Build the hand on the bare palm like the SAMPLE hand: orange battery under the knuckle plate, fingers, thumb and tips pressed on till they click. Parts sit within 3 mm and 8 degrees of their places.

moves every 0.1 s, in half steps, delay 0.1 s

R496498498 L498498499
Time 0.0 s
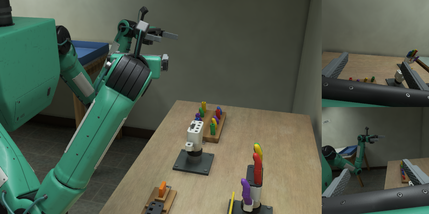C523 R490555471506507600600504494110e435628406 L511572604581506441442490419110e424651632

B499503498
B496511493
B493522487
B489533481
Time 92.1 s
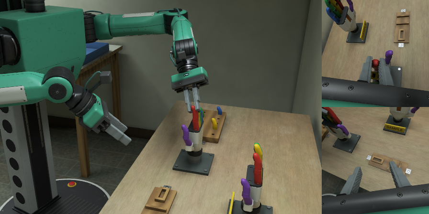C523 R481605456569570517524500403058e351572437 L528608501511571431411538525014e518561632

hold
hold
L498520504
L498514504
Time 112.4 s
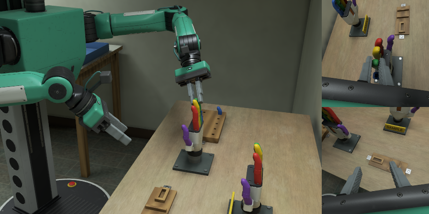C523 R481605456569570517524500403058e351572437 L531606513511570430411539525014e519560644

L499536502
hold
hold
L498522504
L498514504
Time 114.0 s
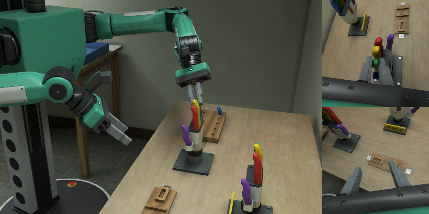C523 R481605456569571517524500403058e350572437 L531607513510572431411537526014e519560644

hold
hold
hold
L498498504
L495484513
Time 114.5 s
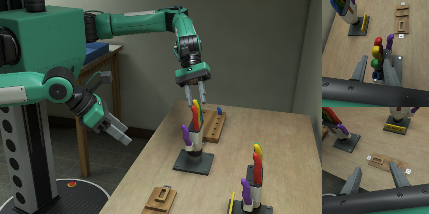C523 R481605456569571517524500403058e350572437 L531607513510572431411537526033e519559644

L495466527
L498456551
L503456574
L513480591501500498500
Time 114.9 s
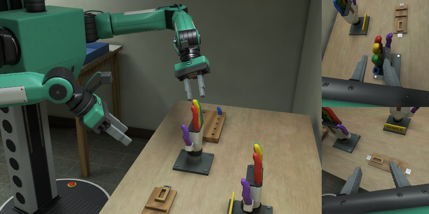C523 R481605456569570517524500403058e350572437 L531601520510572431411537526033e518557654

L523512596499500497500
L530534597499500497500e485524587
L532544597e482524581
L531546596499500497500
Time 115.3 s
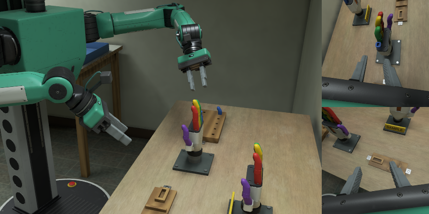C523 R481605456569571517524500403058e350572437 L537605543511571431412539526033e515561673

L530546593
L530544593499500497500
L530544593
L529546595499500497500
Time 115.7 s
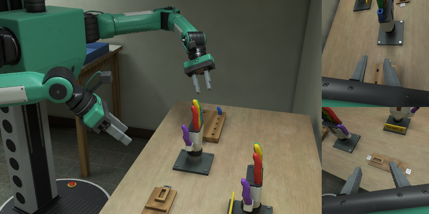C523 R481605456569571517524500403058e350572437 L544615563513570430413541525033e508567690

L529546595500500496500e467520562
L530546593e466514555
L530544593501500498500e467512548
L530546593501500498500
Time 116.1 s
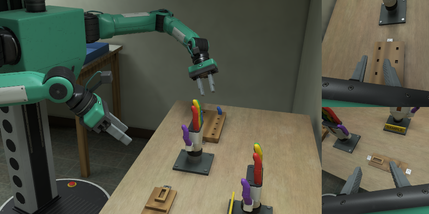C523 R481605456569571517524500403058e351572437 L550624581514570430413543525033e500571703

L531546591499500497500
L534554581499500497500
L537564567499500497500
L537568538
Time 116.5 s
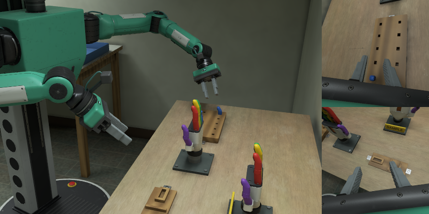C523 R481605456569571517524500403058e351572437 L558635599516569430414545525033e495575710

L535566512
L525550495
L516532495
L507516499
